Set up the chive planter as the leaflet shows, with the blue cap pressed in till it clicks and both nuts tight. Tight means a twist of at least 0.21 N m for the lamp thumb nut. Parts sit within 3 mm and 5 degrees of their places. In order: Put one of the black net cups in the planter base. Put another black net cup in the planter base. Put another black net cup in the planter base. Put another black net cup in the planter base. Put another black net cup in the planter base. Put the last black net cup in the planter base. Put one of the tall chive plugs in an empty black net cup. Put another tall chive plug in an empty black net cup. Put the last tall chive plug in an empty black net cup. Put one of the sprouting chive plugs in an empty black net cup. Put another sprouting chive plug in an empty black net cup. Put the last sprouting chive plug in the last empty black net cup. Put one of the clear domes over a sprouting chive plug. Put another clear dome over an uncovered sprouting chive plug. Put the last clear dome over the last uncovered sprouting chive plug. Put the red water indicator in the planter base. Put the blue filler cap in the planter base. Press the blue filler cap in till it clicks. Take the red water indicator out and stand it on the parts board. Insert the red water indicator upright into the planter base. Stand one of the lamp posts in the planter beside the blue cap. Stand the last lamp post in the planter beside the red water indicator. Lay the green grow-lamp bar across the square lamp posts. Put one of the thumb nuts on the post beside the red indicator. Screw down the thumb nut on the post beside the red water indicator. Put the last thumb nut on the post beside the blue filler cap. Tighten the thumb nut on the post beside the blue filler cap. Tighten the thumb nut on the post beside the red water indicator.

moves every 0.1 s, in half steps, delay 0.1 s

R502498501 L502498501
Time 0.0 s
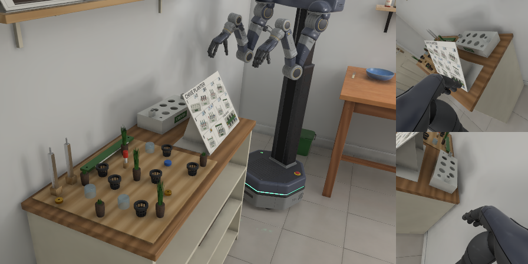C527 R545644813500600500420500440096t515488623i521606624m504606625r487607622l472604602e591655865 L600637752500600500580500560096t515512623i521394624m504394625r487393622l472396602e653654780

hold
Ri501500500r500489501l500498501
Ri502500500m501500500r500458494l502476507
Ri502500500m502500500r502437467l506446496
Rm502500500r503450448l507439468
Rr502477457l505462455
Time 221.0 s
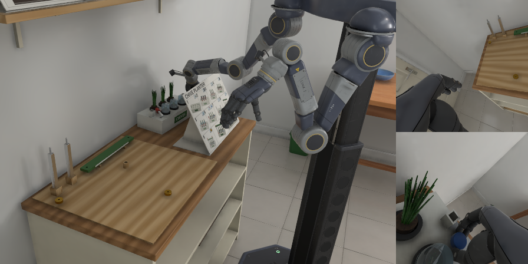C527 R501685726500600500513500599026t515527624i524567625m507567625r490542558l478541552e557615650 L541611500500600500594500535096t515512623i521394624m504394625r487393622l472396602e600628512

hold
R503496499t500504500i500498500m500499500
Rt499500500i500499500m500500501
R503494499t499499500i500501500m500502500
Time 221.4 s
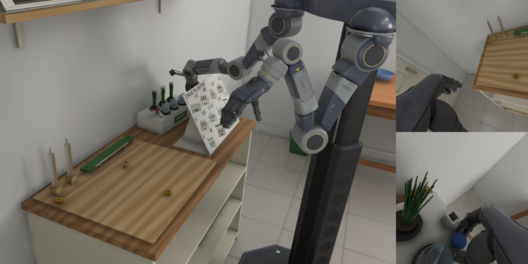C527 R501685726500600500513500599027t516526625i524568626m507567625r490542558l478541552e557615650 L541611500500600500594500535096t515512623i521394624m504394625r487393622l472396602e600628512

R503492499t500497500i500503500m500503500
R504478499t500496500i500504500m500504500
R504466499t500495500i500506500m500505500r500500502l500500502
R504474499t500496500r500500503
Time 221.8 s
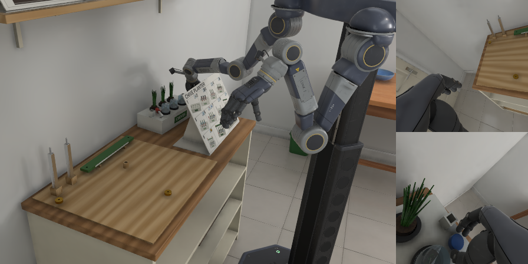C527 R501681727500600500513500599035t515522624i524572626m507572625r490542558l478541552e558616649 L541611500500600500594500535096t515512623i521394624m504394625r487393622l472396602e600628512

Rr500500504l501497503
Rr500500504l501498503
Rr500500502l500500503
Rt500505500i500494500m500496500r500498504l500500504
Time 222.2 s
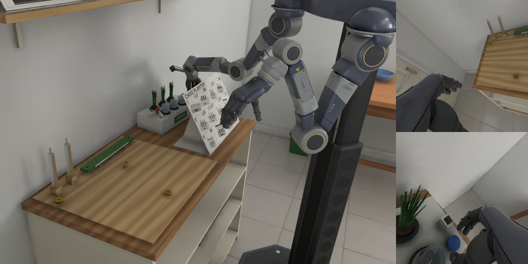C527 R501680727500600500513500599040t515520624i524575626m507574625r490542563l479539556e558616649 L541611500500600500594500535096t515512623i521394624m504394625r487393622l472396602e600628512

R503496499t500512500i500487500m500488500
R503496499t500512500i500486500m500488500
Rt500511500m500488500
Rt500504500i500493500m500494500
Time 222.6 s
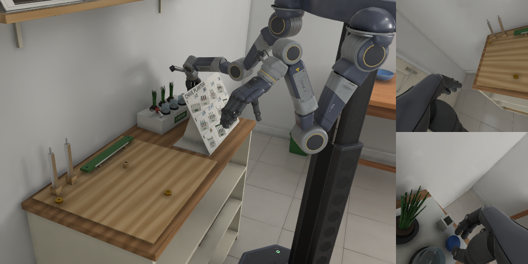C527 R501680727500600500513500599014t515532625i524561626m507561626r490540566l479539559e558616649 L541611500500600500594500535096t515512623i521394624m504394625r487393622l472396602e600628512

Rt500504500m500496500
Rt500503499i499496499m499498499
Rt501510497i499494498m499494498r500500498l500500498
R503498499t500502500i500500499m500499500r500500501l501500500
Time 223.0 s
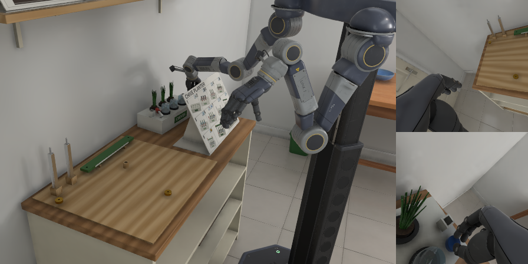C527 R501680727500600500513500599003t516538624i523555625m506556625r490540565l478539559e558616649 L541611500500600500594500535096t515512623i521394624m504394625r487393622l472396602e600628512

R503504499m500501501r500500501l500500501
R503510499i500503501
R503512499
R503510499
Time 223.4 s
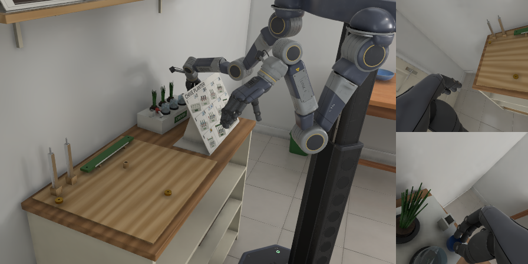C527 R501682727500600500513500599005t515537624i523556625m506556625r490540566l478539560e558616649 L541611500500600500594500535096t515512623i521394624m504394625r487393622l472396602e600628512

R503512497
R503516497
R503520497
R505522498i501501500
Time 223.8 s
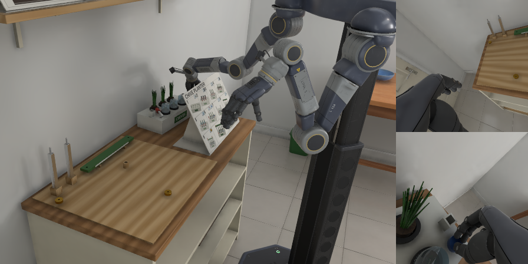C527 R501682727500600501513499599004t514537624i523556625m506556625r490540566l478539560e557615650 L542611500500600500594500535096t515512623i521394624m504394625r487393622l472396602e600628512

Rt501500500m501501500
hold
R505516498
R505510498i500501500
R505500498
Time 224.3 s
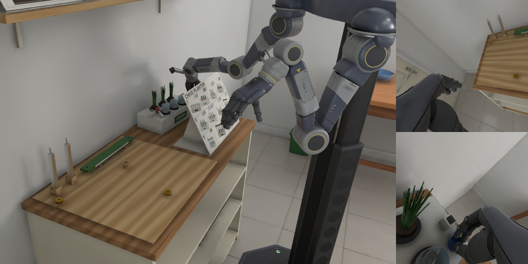C527 R501682727500600500513500599005t514537624i524557625m507557625r490540566l478539560e557615650 L542612500500600500594500535096t515512623i521394624m504394625r487393622l472396602e600628512

R505492498
R505490498
Rm499500500
Ri500499500
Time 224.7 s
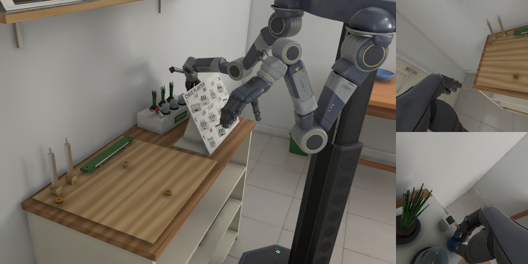C527 R501681727500600500513500599005t515537624i524557625m507557625r490540566l478539560e558616649 L541611501500600500594500535096t515512623i521394624m504394625r487393622l472396602e600628512

hold
hold
hold
Rt500491500i500509500m500509500
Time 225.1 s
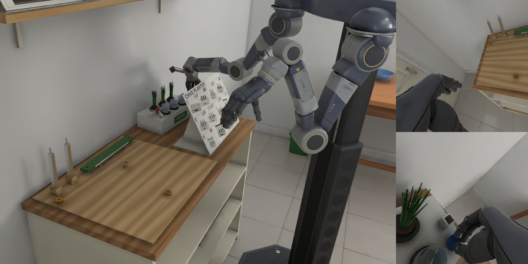C527 R501681727500600500513500599005t515537624i524556625m506557625r490540566l478539560e558616649 L541611500500600500594500535096t515512623i521394624m504394625r487393622l472396602e600628512

Rt500483500i500517500m500517500
Rt500484500i500516500
hold
hold
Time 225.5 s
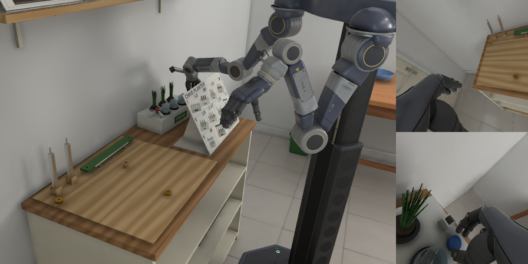C527 R501681727500600500513500599036t515521624i524572625m506573625r490540566l478539560e558616649 L541611500500600500594500535096t515512623i521394624m504394625r487393622l472396602e600628512

hold
hold
hold
R503502499
R503512499
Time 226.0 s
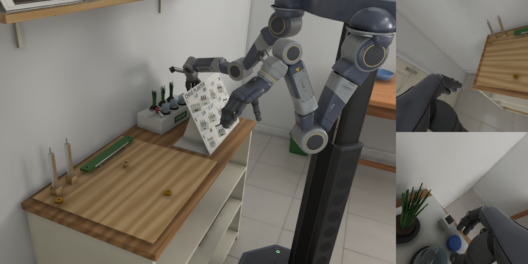C527 R501681727500600500513500599040t515519624i524574625m506574625r490540566l478539560e558616649 L541611500500600500594500535096t515512623i521394624m504394625r487393622l472396602e600628512

R503516499
R503514499
R503510499
hold
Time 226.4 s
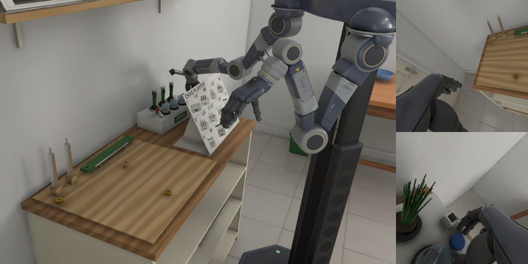C527 R501685727500600500513500599040t515519624i524574625m506574625r490540566l478539560e557615650 L541611500500600500594500535096t515512623i521394624m504394625r487393622l472396602e600628512

hold
hold
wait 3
R505496498
hold
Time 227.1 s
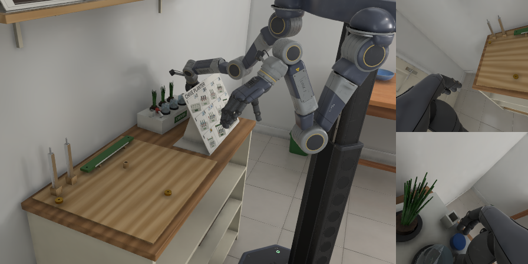C527 R501685727500600500513500599040t515519624i524574625m506574625r490540566l478539560e557615650 L541611500500600500594500535096t515512623i521394624m504394625r487393622l472396602e600628512

hold
hold
Rt500506500i500495500m500495500
hold
Rm500495500
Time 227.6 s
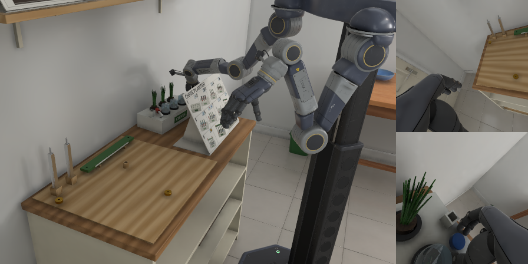C527 R501685727500600500513500599032t515523624i524570625m506570625r490540566l478539560e557616650 L541611500500600500594500535096t515512623i521394624m504394625r487393622l472396602e600628512

R503498499t500504500i500495500m500495500
Rt500504500m500495500
Rt500499500i500495500m500495500
Rt500501500i499499500m500499500
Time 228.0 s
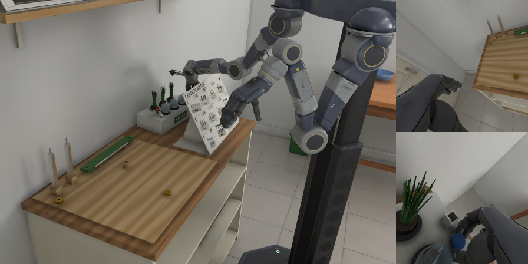C527 R501685727500600500513500599026t515525625i524567626m506565626r490540566l478539560e557615650 L541611500500600500594500535096t515512623i521394624m504394625r487393622l472396602e600628512

Rt500506499i499498499m500498499r500500499l501500499
Rt501510498i499497499r500500497l501500497
Rt501509498m500498499
Ri500496499m500497499r500500497l501500497
R503496499r500500497l501500497
R503494499r500500497
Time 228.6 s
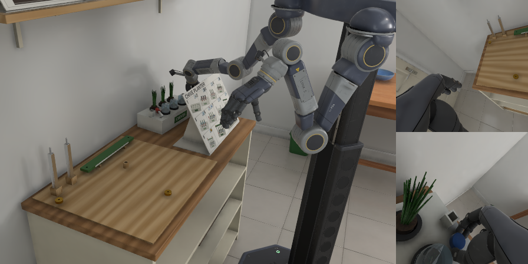C527 R501685727500600500513500599025t515527624i524567625m506566625r490540563l479539556e557616650 L541611500500600500594500535096t515512623i521394624m504394625r487393622l472396602e600628512

hold
R503492499r500501497l500501498
hold
hold
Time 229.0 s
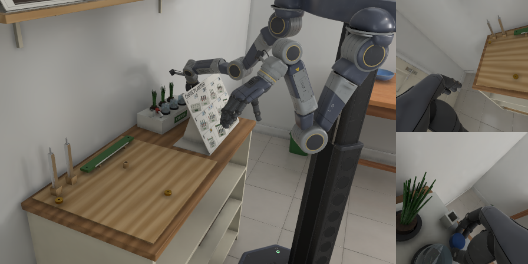C527 R502685727500600500513500599025t515527624i524567625m506566625r491540559l479540554e557616649 L541611500500600500594500535096t515512623i521394624m504394625r487393622l472396602e600628512

Rt500506499i499497499
R503492499t500502500i500499500m500499500
R503490499t500499500i500501500m500501500r500500501
R503488499t500498500i500502500m500502500l500500501
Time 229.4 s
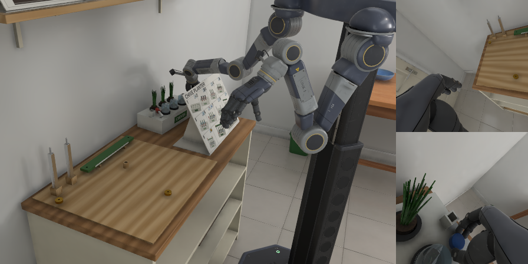C527 R501684727500600500513500599026t515526625i524567625m506566626r491541559l479540553e557616649 L541611500500600500594500535096t515512623i521394624m504394625r487393622l472396602e600628512

R503476497t500497500i500504500m500504500e507502505
R503464497499498502500t500497500m500505500r500500501
R505458493499486502500r500500502l500499502
R503458486500474500500l500499504
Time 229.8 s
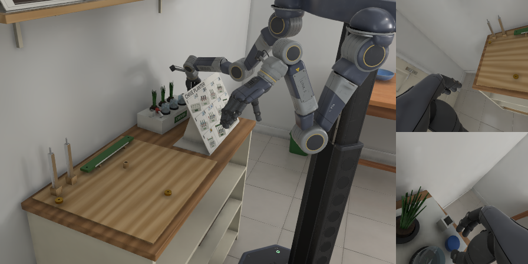C527 R501677726499600500508500600033t515523625i524571625m506571626r491540560l479540554e561618649 L541611500500600500594500535096t515512623i521394624m504394625r487393622l472396602e600628512

R505462476500468500500r499500502
R503464467500464500500r499500502l500500503
R504468461500464500500
R502472458500464500500r500500502l500500502
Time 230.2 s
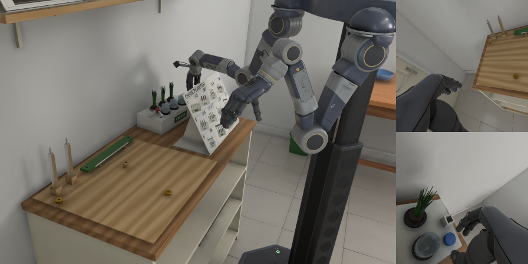C527 R502669720500600500482500598034t515522625i524571625m506572626r490540563l478539558e568624643 L541611500500600500594500535096t515512623i521394624m504394625r487393622l472396602e600628512

R501478458500464500500r500500502
R499480457500464500500r500500502
R499482455500464500500r500500502
R498484454500464500500
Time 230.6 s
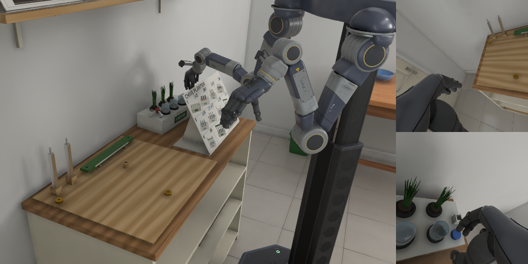C527 R501665710500600501455499590034t515522625i524571625m506572626r490540565l478539560e574628638 L541611500500600500594500535096t515512623i521394624m504394625r487393622l472396602e600628512

R496486454500464500500
R495486456498464499500
R493488455498464499500
R489490455499464502500
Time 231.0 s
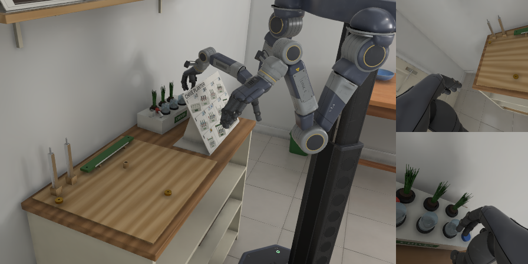C527 R499662700500600501432500574034t515522625i524571625m506572626r490540566l478539560e577630635 L541611500500600500594500535096t515512623i521394624m504394625r487393622l472396602e600628512

R487492455499466502500
R484492456500466500500
R480494456500464500500
R477494459500464500500
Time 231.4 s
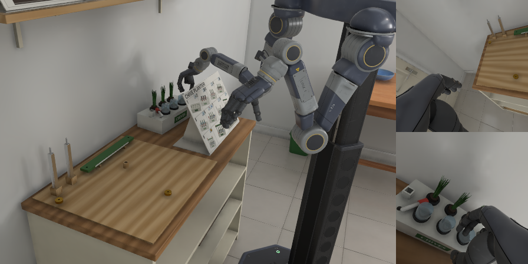C527 R495661690500600501415499553034t515522625i524571625m506572626r490540566l478539560e579630634 L541611500500600500594500535096t515512623i521394624m504394625r487393622l472396602e600628512

R473496463500464500500
R473498464500464500500
R470500466497464501500
R469502467497464501500e487488523
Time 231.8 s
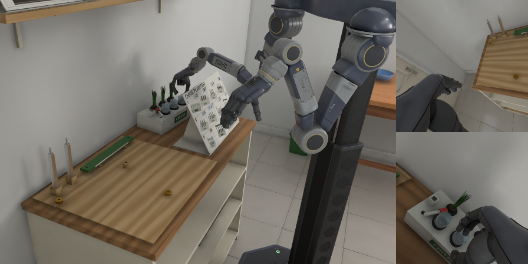C527 R488661682500600500404500527034t515522625i524571625m506572626r490540566l478539560e576629636 L541611500500600500594500535096t515512623i521394624m504394625r487393622l472396602e600628512

R467502469500466500500e487486525
R466504471500466500500
R465508472499464502500
R465510474499464502500
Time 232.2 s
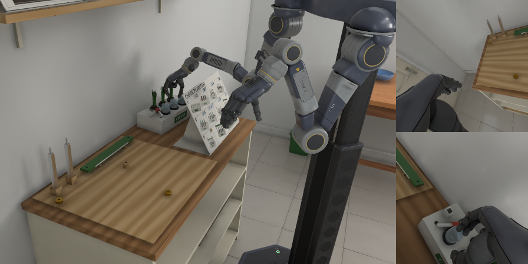C527 R480663676500600500400500500034t515522625i524571625m506572626r490540566l478539560e572626642 L541611500500600500594500535096t515512623i521394624m504394625r487393622l472396602e600628512

R465512474500466500500
R466514477502466501500
R467518479499464502500
R471524481499464502500
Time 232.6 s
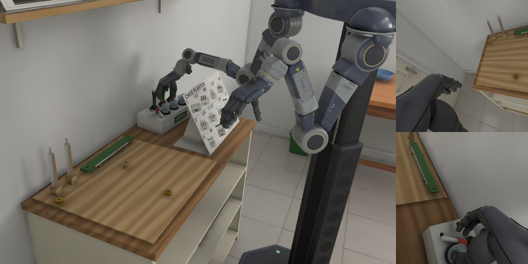C527 R471667671500600500404500473034t515522625i524571625m506572626r490540566l478539560e564621647 L541611500500600500594500535096t515512623i521394624m504394625r487393622l472396602e600628512

R480526484500470500500
R491524490500476500500
R497514497501486503500
hold
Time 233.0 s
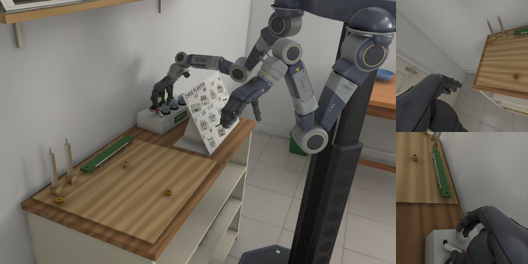C527 R468672669500600500411500455034t515522625i524571625m506572626r490540566l478539560e559617649 L541611500500600500594500535096t515512623i521394624m504394625r487393622l472396602e600628512

hold
hold
R503508499500498500500t500505500i499496500m500495500
R503518499502496501500t500506500i499495500
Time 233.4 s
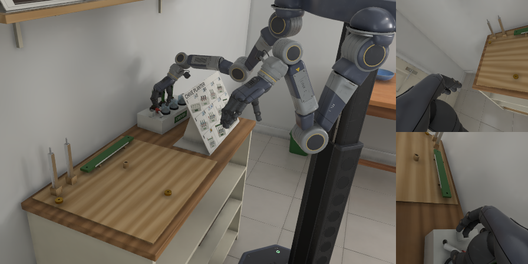C527 R468673669499600500411500455032t515523625i524570625m506571626r490540566l478539560e558616649 L541611500500600500594500535096t515512623i521394624m504394625r487393622l472396602e600628512

R503522499i500495500m500494500
R503524499t500504499m500498499
R503524499t501513497i499494499m500494498r500500498l501500498
R503524499t500504499i500498499m500498499r500500499l501500500
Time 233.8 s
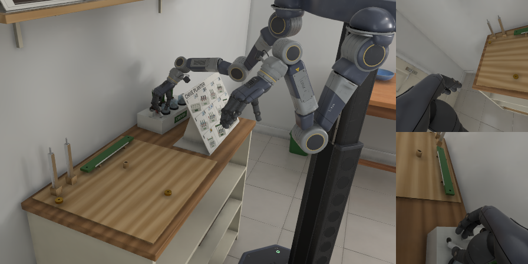C527 R468679669499600501411500454018t515532624i524564625m506565625r490540566l478539559e557616648 L541611500500600500594500535096t515512623i521394624m504394625r487393622l472396602e600628512

R503524499t501508498i499496499m500495499r500500498l501500498
R503522499502500501500t500493502i501502501m500502501r500500501l500500501
R503516499506500502500
R502510501509498505500
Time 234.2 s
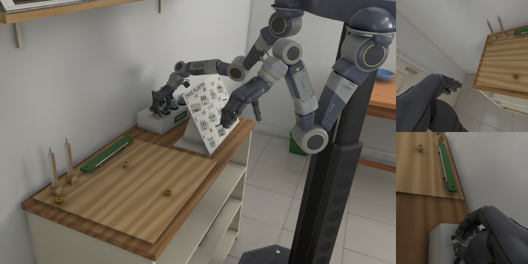C527 R468684669499600503411500454017t516531624i524564625m506563625r490540565l479539559e556616648 L541611500500600500594500535096t515512623i521394624m504394625r487393622l472396602e600628512

R502506501511498506500i500501500
R501504503509498505500
R502502501505498504500
hold
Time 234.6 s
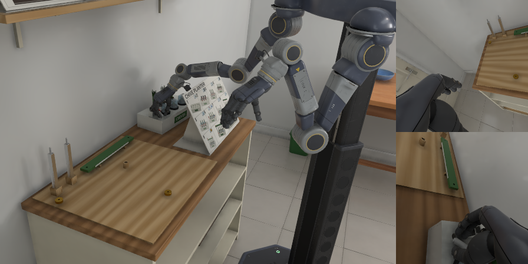C527 R467685670495599509412499452020t515529625i524564625m506564625r490540566l479539560e558618647 L541611500500600500594500535096t515512623i521394624m504394625r487393622l472396602e600628512

hold
R501502503t500506499i500496500m500497500
R501502504i500495500m500496500
R501502504m500496500
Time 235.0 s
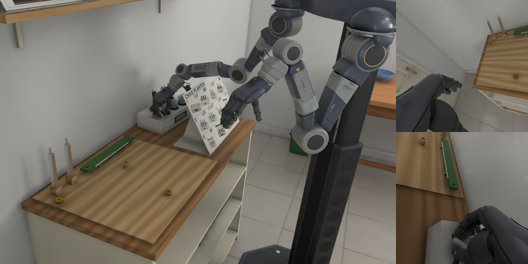C527 R467685670494599509412499452014t515533624i524562626m506562625r490540566l479539560e558617647 L541611500500600500594500535096t515512623i521394624m504394625r487393622l472396602e600628512

Rt500504500i500494500m500496500
Ri500495500m500496500
Rt499498500i500494500m500496500
Rt500502499i499498499m500499499
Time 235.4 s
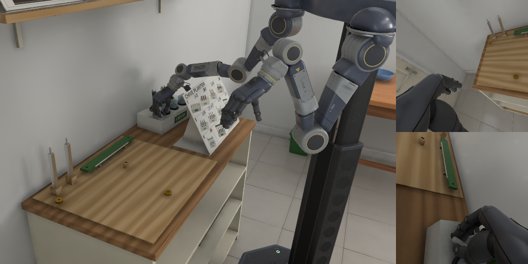C527 R467685670494599509412499452009t515534625i525558626m506558625r490540566l479539560e557617647 L541611500500600500594500535096t515512623i521394624m504394625r487393622l472396602e600628512

Rt501509497i499497498m500498498r500500498l500500498
Rt501515496i498496498m500497498r500500497l501500497
hold
R503500497i499494498m499496498r500500497l501501497
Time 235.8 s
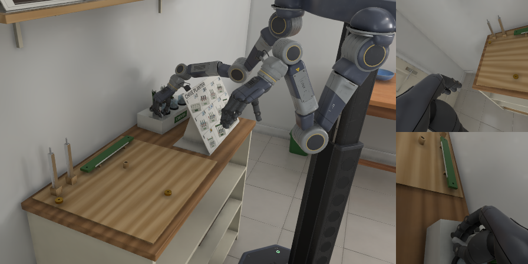C527 R467685671494599509412499452007t515536624i524558625m507558625r490540563l479539557e558617647 L541611500500600500594500535096t515512623i521394624m504394625r487393622l472396602e600628512

R503498497t501511496m499495498r500500497
R504494495l500500498
R504490495t502511496r500500497l500500498
R506484496
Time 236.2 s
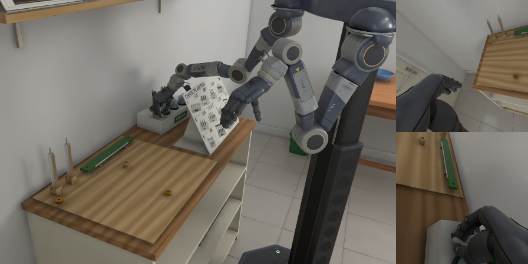C527 R467684670495599509412500452007t515536624i524557625m506558625r490540560l479540554e558618647 L541612500500600500594500535096t515512623i521394624m504394625r487393622l472396602e600628512

R506480496r500501497l500501498
hold
R503494499
Rr500501499l500501498
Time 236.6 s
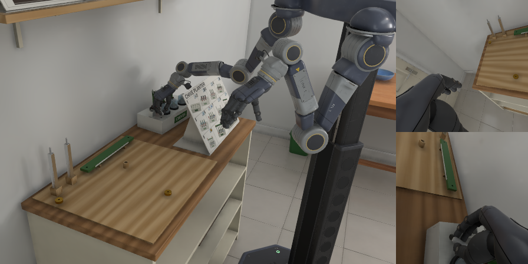C527 R468682670495599509412500452007t515536624i524557625m506558625r490541557l478541552e559618647 L541611500500600500594500535096t515512623i521394624m504394625r487393622l472396602e600628512

hold
hold
R503488499r499501499
R503478497
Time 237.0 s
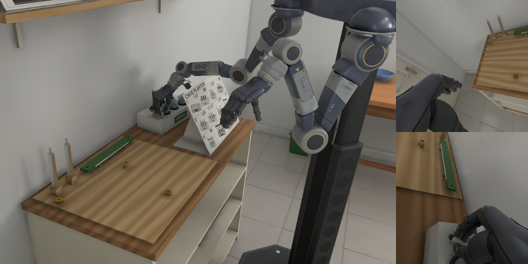C527 R467681670495599509412500452007t515536624i524557625m506558625r490542556l478541551e559618647 L541611500500600500594500535096t515512623i521394624m504394625r487393622l472396602e600628512

R503470497
R504464495
R500456477500504500500
R498452452500508500500e517516489
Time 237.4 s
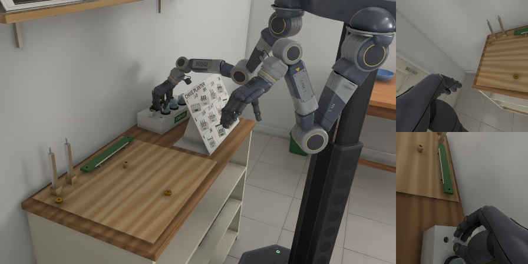C527 R467674668495599509412499453007t515536624i524557625m506558625r490542556l478541551e561620646 L541611500500600500594500535096t515512623i521394624m504394625r487393622l472396602e600628512

R496464430500510500500
R494478417500512500500
R495492409500512500500
R497498409500512500500
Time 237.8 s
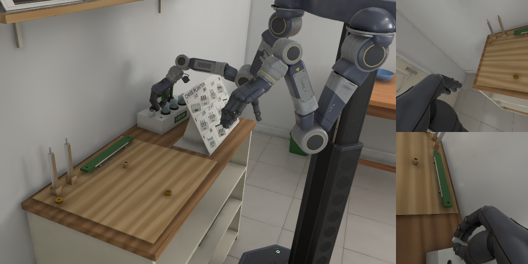C527 R466669650496599509408500461007t515536624i524557625m506558625r490542556l478541551e565625640 L541611500500600500594500535096t515512623i521394624m504394625r487393622l472396602e600628512

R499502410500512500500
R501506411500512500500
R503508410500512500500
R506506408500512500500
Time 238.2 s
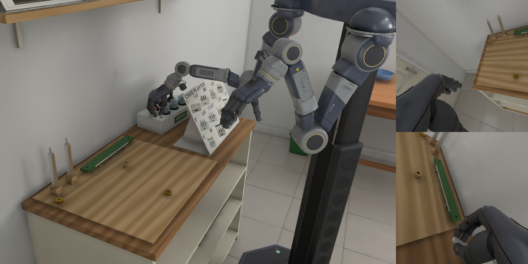C527 R465670631497599510405500470007t515536624i524557625m506558625r490542556l478541551e568628632 L541611500500600500594500535096t515512623i521394624m504394625r487393622l472396602e600628512

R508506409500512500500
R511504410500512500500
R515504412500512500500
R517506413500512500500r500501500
